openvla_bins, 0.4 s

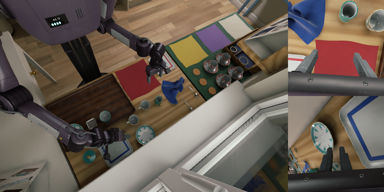R -98 231 775, 54 23 81, -83 27 49, 14. L 66 -111 853, 0 51 86, -83 48 -28, 77. Base. Camera 886, 12 -35 -93

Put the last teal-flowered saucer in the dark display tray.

154 134 154 127 126 121 33 128 128 128 128 128 128 179 128 128 128
